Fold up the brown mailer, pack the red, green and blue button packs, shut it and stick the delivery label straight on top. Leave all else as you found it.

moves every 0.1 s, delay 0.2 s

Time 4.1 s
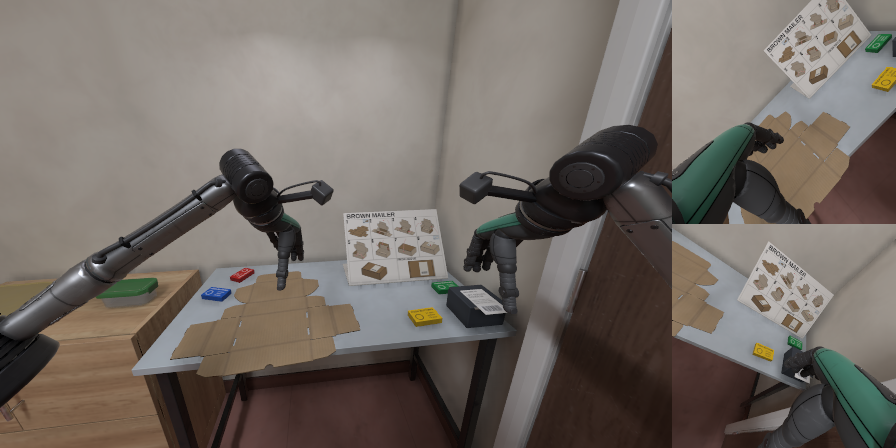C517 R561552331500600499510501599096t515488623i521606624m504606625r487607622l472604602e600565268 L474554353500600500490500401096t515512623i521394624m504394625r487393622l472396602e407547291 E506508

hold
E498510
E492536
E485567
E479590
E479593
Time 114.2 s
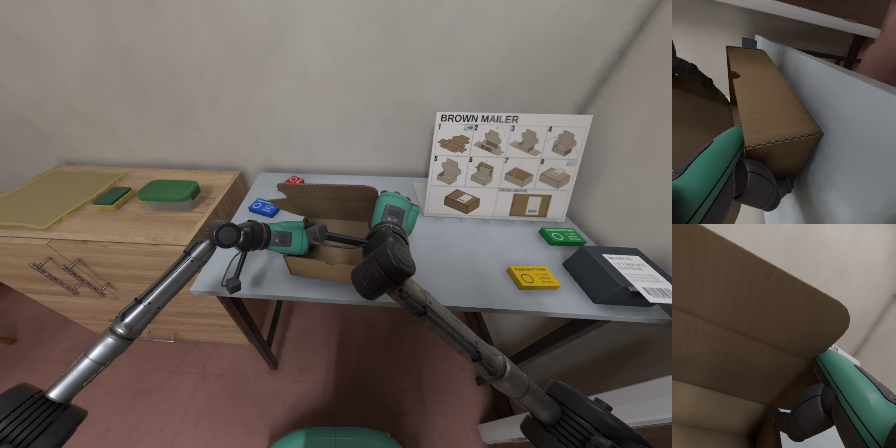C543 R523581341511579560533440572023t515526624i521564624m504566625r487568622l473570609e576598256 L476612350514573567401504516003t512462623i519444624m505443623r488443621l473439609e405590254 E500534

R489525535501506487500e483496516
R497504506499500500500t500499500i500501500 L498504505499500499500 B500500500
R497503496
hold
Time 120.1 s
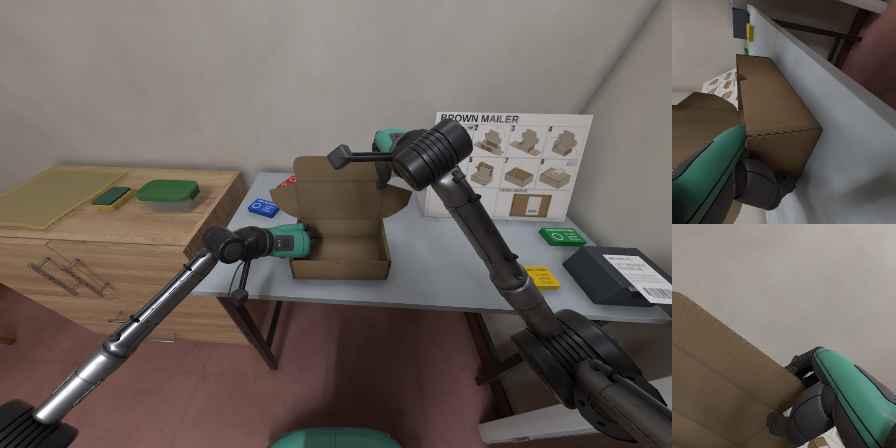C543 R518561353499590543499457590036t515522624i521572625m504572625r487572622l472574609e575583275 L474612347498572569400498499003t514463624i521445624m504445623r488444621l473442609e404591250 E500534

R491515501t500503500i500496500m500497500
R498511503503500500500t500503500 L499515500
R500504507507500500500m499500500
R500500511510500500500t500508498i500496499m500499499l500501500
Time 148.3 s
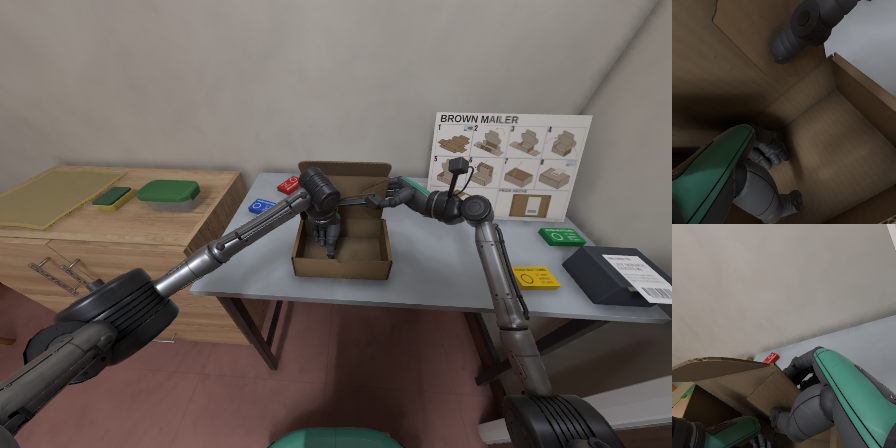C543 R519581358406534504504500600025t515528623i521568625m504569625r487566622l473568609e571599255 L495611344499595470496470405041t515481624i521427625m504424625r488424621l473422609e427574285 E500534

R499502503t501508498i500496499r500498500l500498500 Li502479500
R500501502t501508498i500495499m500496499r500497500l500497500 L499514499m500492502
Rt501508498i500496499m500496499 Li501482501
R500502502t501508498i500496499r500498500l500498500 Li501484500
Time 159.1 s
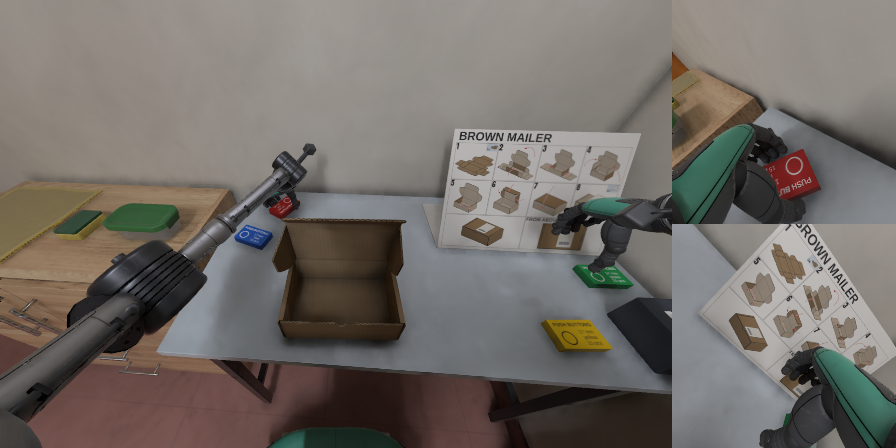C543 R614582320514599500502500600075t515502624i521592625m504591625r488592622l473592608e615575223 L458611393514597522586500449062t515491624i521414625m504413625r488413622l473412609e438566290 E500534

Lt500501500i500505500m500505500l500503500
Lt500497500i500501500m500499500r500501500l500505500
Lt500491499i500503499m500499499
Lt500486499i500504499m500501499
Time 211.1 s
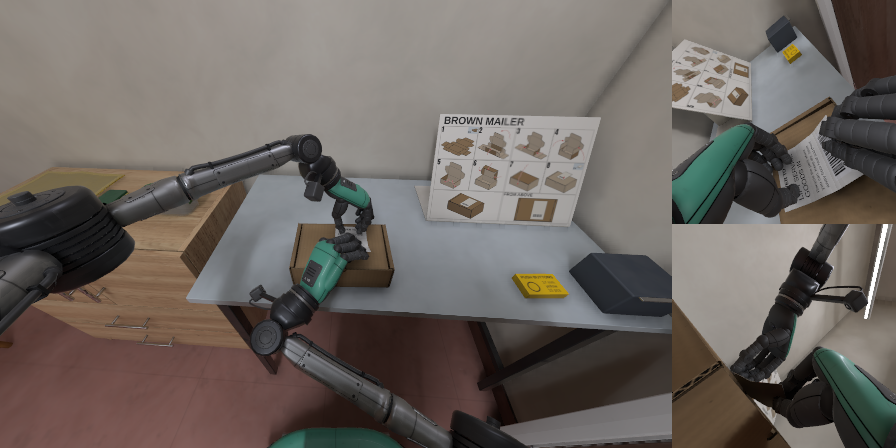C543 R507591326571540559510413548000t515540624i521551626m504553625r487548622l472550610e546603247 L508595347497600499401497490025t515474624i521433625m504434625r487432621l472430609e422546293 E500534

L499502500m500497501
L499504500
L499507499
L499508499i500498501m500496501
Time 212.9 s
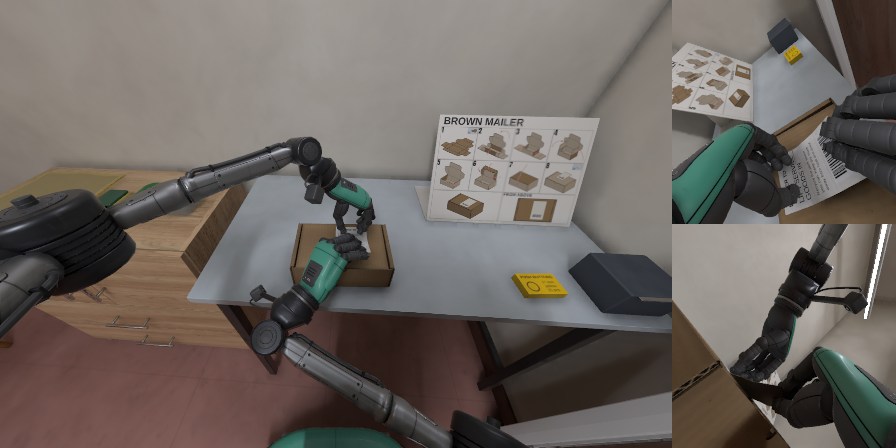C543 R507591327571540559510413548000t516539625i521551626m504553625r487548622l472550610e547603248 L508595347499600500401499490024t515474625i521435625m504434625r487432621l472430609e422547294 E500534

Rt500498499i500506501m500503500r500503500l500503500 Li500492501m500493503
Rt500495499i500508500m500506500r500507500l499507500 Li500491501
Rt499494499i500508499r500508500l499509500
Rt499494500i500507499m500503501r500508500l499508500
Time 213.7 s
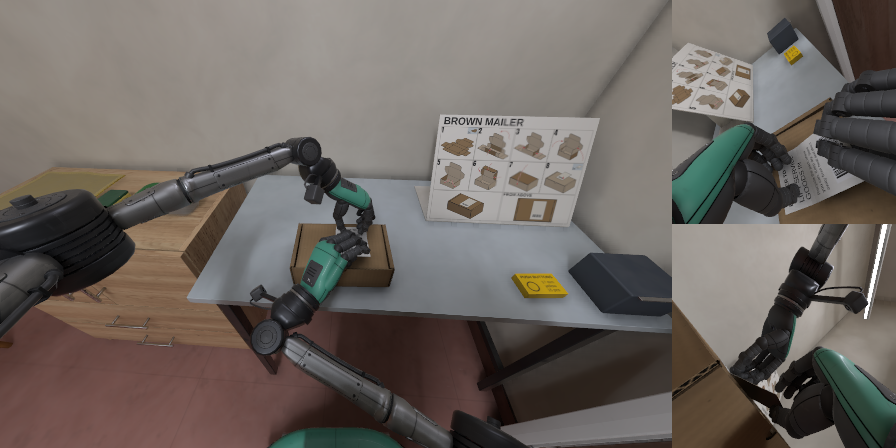C543 R507591327571540559510413548016t516530624i521561626m504560625r487560622l472563609e547603248 L508595347499600501401499490025t515473625i521432625m504433625r487432621l472430609e422547294 E500534

R500500499
R500500496t498501500
R500501493 Li500494501m499492503
R500500491t497502499 Li500494501
R499500489
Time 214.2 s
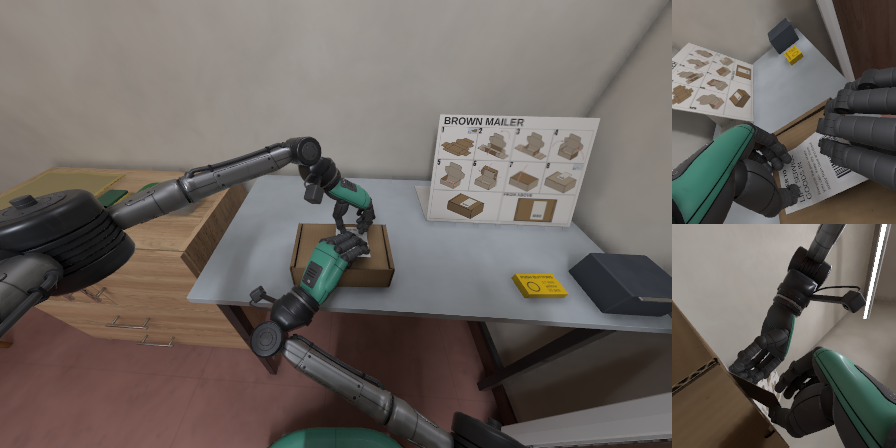C543 R507591326571540559510413548016t517530625i521561626m504560625r487561622l473563609e547604247 L508595347499600500401499490026t515474624i521432626m504433625r487432621l472430609e422547293 E500534

R499499487t493501499
R498499485t492501499 L498511500500500502500
R502499488t499497500i500503500m500504500r500503500l500503500 Li500495501
R517495487t502494501i500507500m500507500r500507500l500507500e518503494
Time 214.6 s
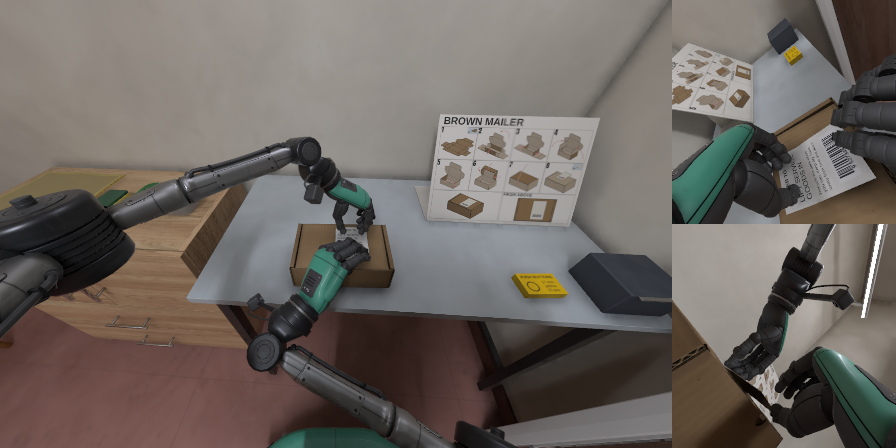C543 R507591321570540559510413547014t514532624i521561626m504560625r487561622l473563609e548604245 L508595347499600501401499490027t515474624i521431625m504432625r487432621l472430609e422547294 E500534

R532490485e532504491 Li500496501
R543486488i500504500e539502490
R546485493e536501482 Lt500499500i500497501
R546485498e528502470
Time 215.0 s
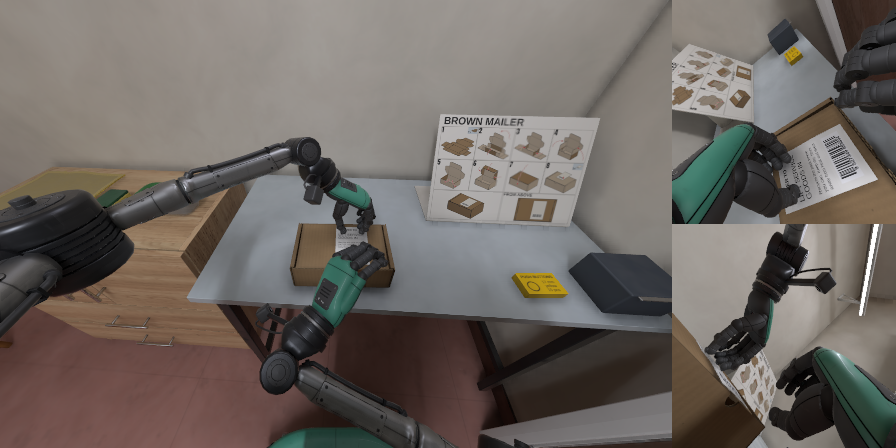C543 R515588315570540559510413548025t515527625i521567626m504566625r487567622l473569609e555605242 L508595347499600501400499490027t515474624i521431625m504432625r487432621l472430609e422547294 E500534

R545486501e525500469
R544484507 Li500497502
R543482514
R542482519 Li500498501m500493503
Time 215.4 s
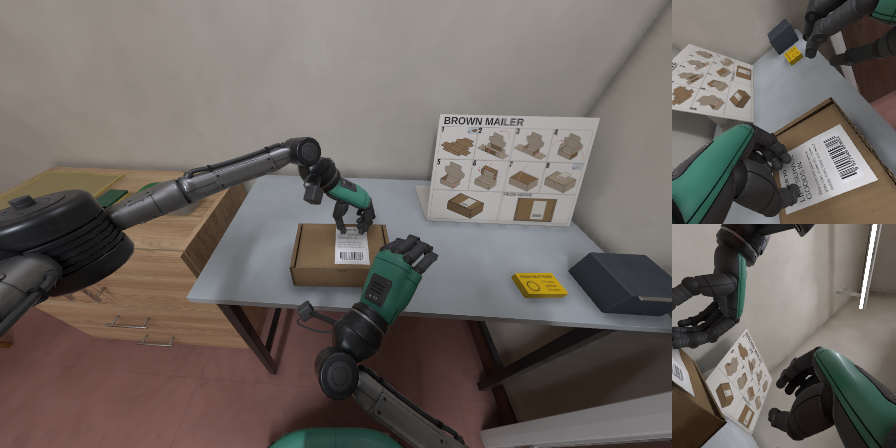C543 R535581314570540559510413548026t515526625i521567626m504567625r487568622l473570609e568606232 L508595347499600501401499490026t515473624i521431626m504432625r487432621l472430609e422547294 E500534

R538483520
R523489514
R508496506
hold
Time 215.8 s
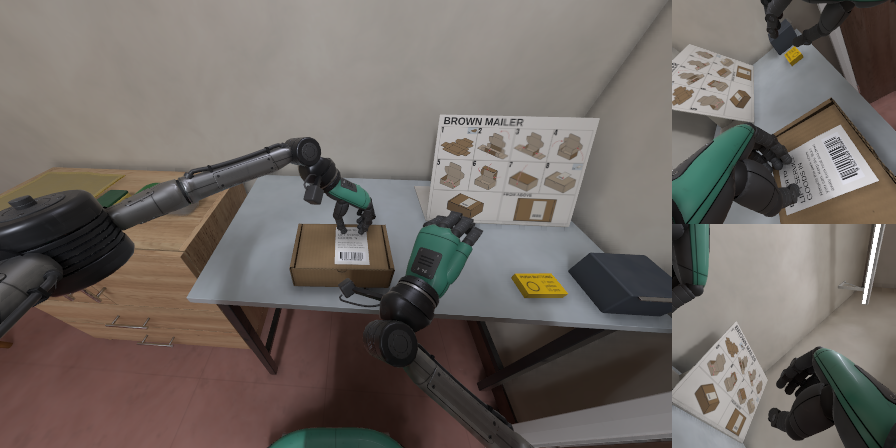C543 R551574320570540559510413548026t515526625i521567626m504567625r487568622l473570609e579603231 L508595347499600501401500490026t515473624i521432626m504432626r487432621l472430609e421547294 E500534

Li500497500
R500501502
hold
R501501503 Lm501494503
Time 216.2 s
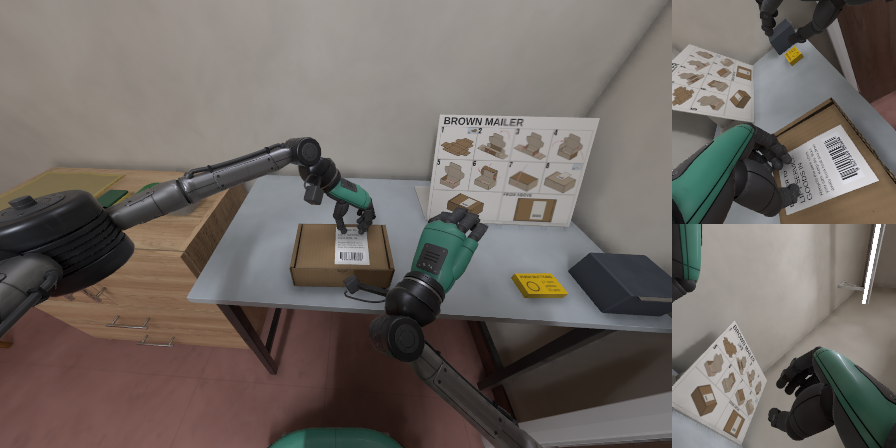C543 R552573321571540559510413548026t515526625i521567626m504567625r487568622l473570609e580602231 L508595347499600501401500490026t515473624i521432626m504432626r487432621l472430609e421547294 E500534

R501502504
Li500498500
hold
hold
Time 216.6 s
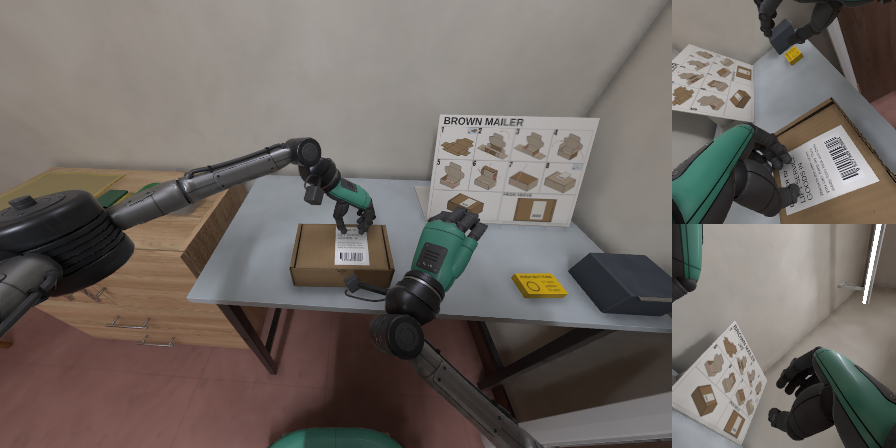C543 R552574321571540559510413548026t515526625i521567626m504567625r487568622l473570609e580602232 L508595347499600501401499490026t515473625i521432625m504432625r487432621l472430609e421547294 E500534

L497510499t500501500m500494503
L497506497
L497504492i500499501
L498504485i500501501m500495503
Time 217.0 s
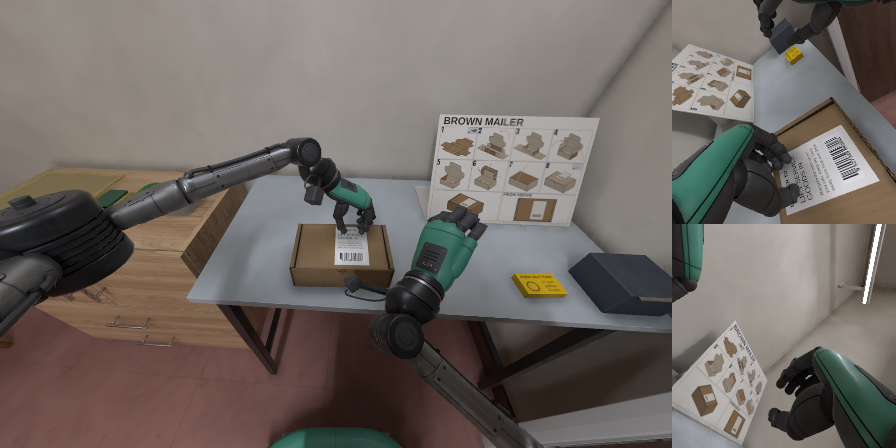C543 R552574321571540559510413548026t515526625i521567626m504567625r487568622l473570609e580602231 L508595347499600502401499490027t515474624i521431625m504432625r487432621l472430609e421547293 E500534

L498505478i500502500m500496502
L498505475m500497502
L498505475m500498501
L499504476
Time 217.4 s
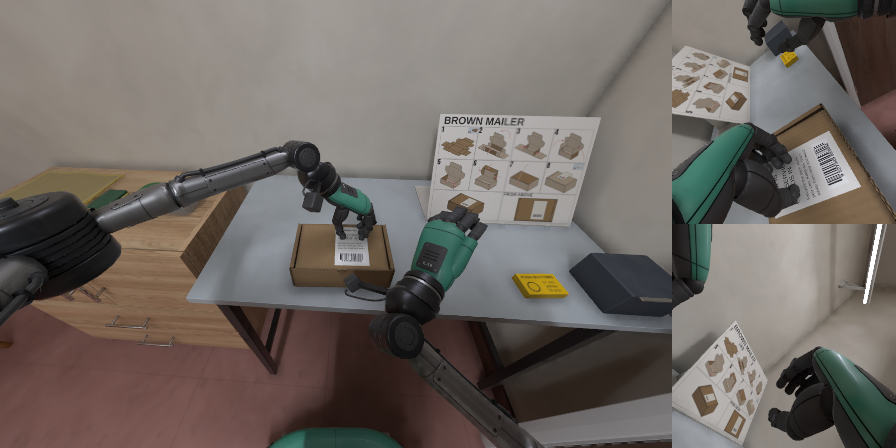C543 R552574321571540559510413548026t515526625i521567626m504567625r487568622l473570609e580602231 L508594341498600501401498490028t515474625i521432626m504430626r487432621l472430609e418547292 E500534

L498504476m500499501
L498504477
L498504481
L499504488m501500501
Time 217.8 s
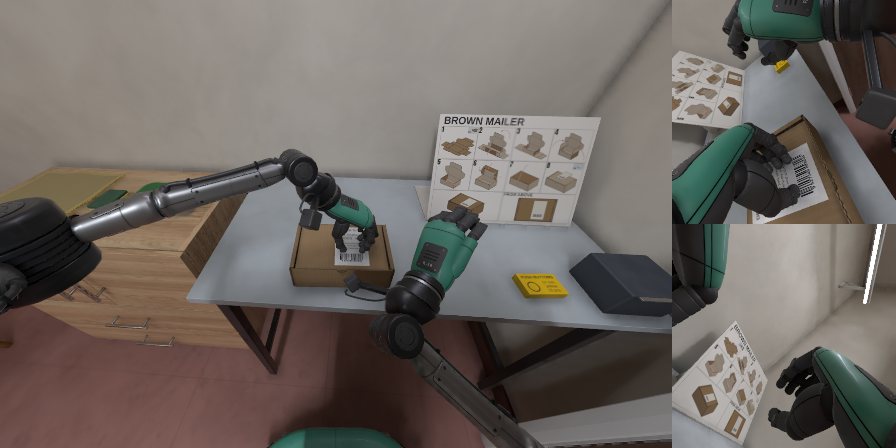C543 R552574321571540559510413548026t515526625i521567626m504567625r487568622l473570609e580602231 L508595331498600501401498490027t515474624i521432626m504431626r487432621l472430609e413547290 E500534

L499504494m501500500
hold
hold
hold
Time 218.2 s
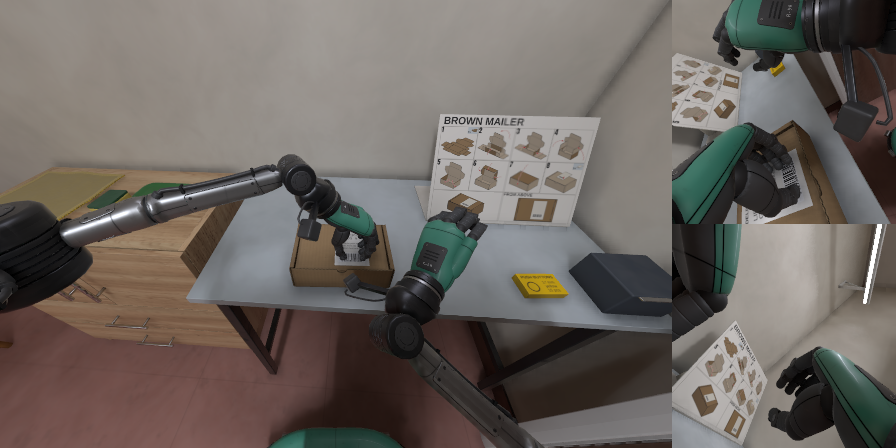C543 R552574321571540559510413548026t515526625i521567626m504567625r487568622l473570609e580602231 L508595327498600501401498490027t515474624i521432626m504432626r487432621l472430609e411548289 E500534

L499489500t500503500i500497500m500495501r500497500l500497500
L496479499t500507500i500491500m500490501r500493500l500492500
L485469500500498500500t500507500i500492500m500492500r500493500
L472468501499495500500i500495500m500497499
L463471503499493500500
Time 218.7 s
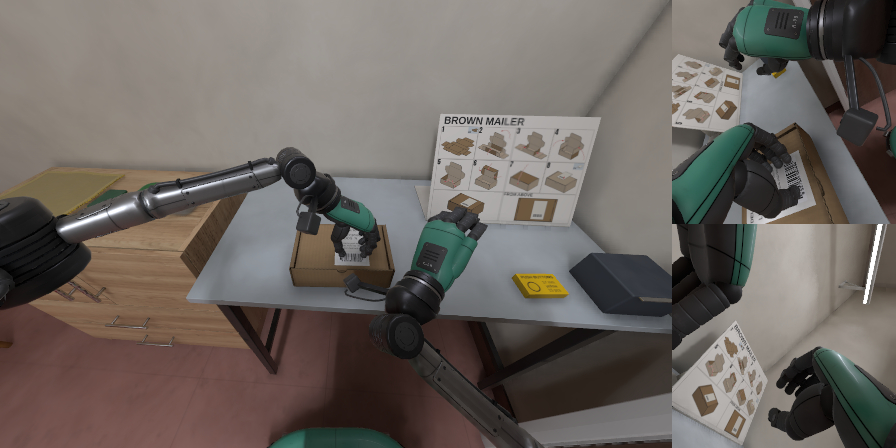C543 R552574321571540558510413548026t515526625i521567626m504567625r487568622l473570609e580602231 L507591327497600500401497490033t515477625i521429626m504428626r487429621l472427609e410546289 E500534

L460478504499493500500
L457484506500494499500i500501500e471491479
L454489507500494499500
L453492508499494500500
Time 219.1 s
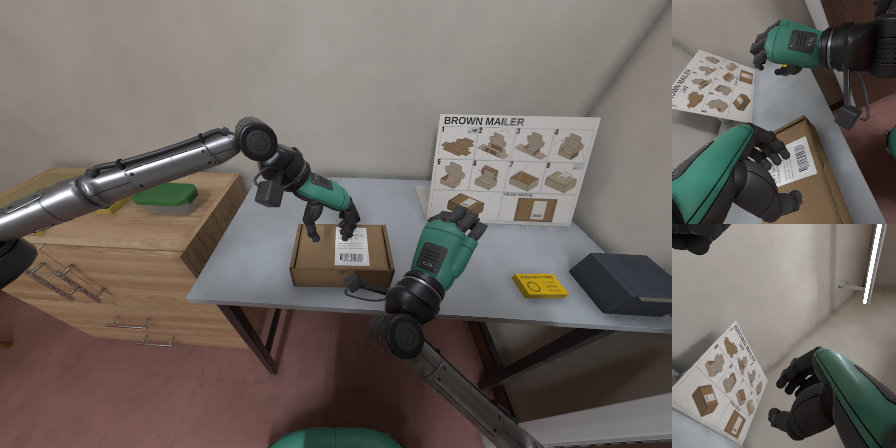C543 R552574321571540559510413548026t515526625i521567626m504567625r487568622l473570609e580602231 L493579328498600500402498481042t515481625i521424626m504424625r487424621l472422609e400542283 E500534

L452494508499494500500
L452495508500493500500
L456495507500494500500
L472496505499496500500
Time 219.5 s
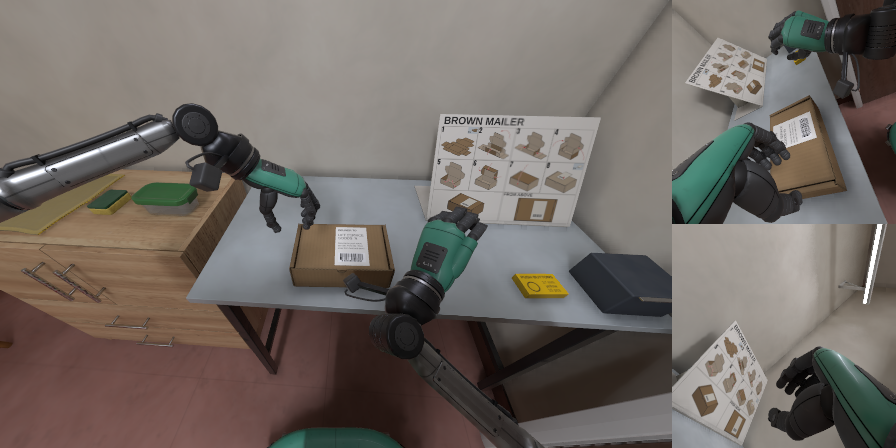C543 R552574321571540559510413548026t515526625i521567626m504567625r487568622l473570609e580602231 L474575331499600499404499473042t515482625i521425626m504424625r487424621l472422609e389540273 E500534

R500500500
hold
hold
hold
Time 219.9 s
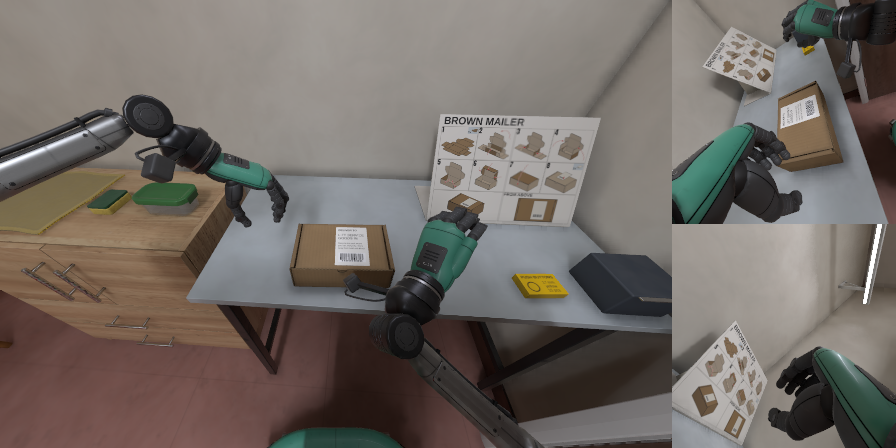C543 R552574321571540559510413548026t515526625i521567626m504567625r487568622l473570609e580602231 L461574333500600499406500467042t515482625i521425626m504424625r487424621l472422609e384540267 E500534

hold
hold
hold
hold
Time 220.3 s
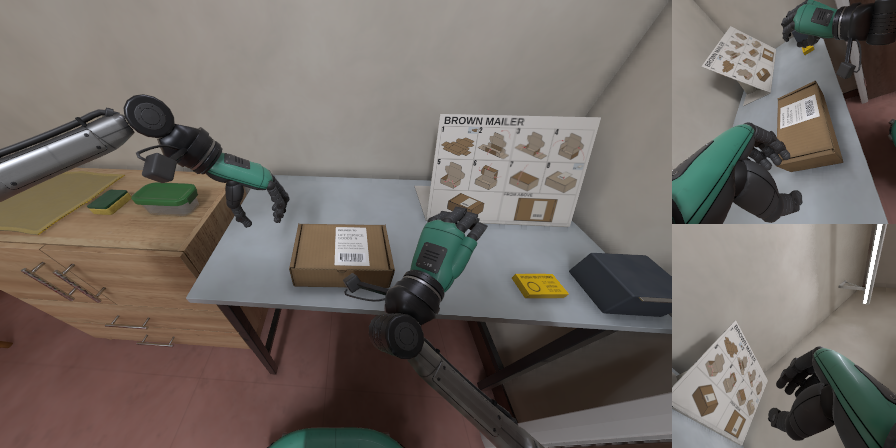C543 R552574321571540559510413548026t515526625i521567626m504567625r487568622l473570609e580602231 L461574333500600499406499467042t515482625i521425626m504424625r487424621l472422609e384540267 E500534

hold
hold
hold
hold
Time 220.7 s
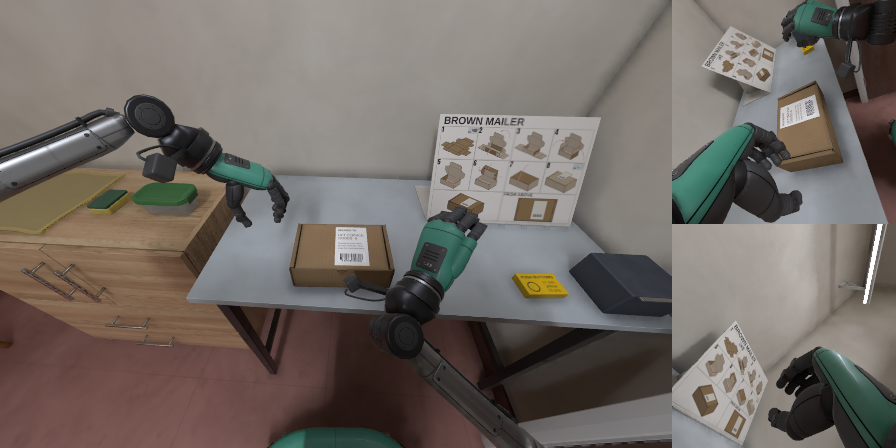C543 R552574321571540559510413548026t515526625i521567626m504567625r487568622l473570609e580602231 L461574333500600499406499467042t515482625i521425626m504424625r487424621l472422609e384540267 E500534

hold
hold
hold
hold
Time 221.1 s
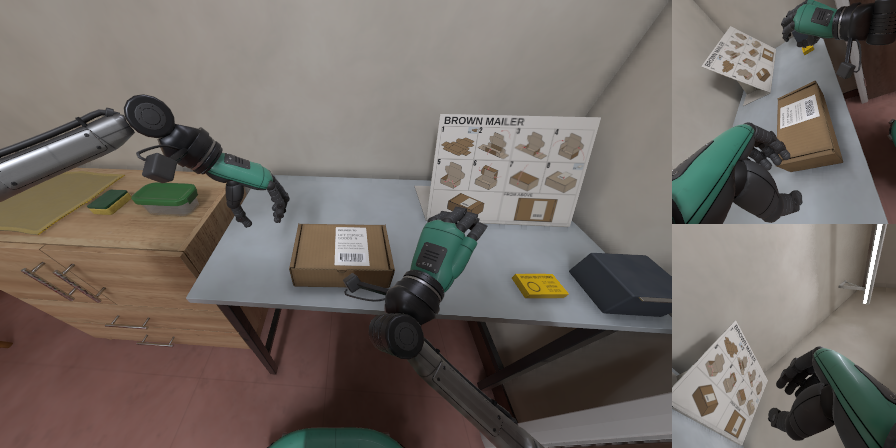C543 R552574321571540559510413548026t515526625i521567626m504567625r487568622l473570609e580602231 L461574333500600499406499467042t515482625i521425626m504424625r487424621l472422609e384540267 E500534

done
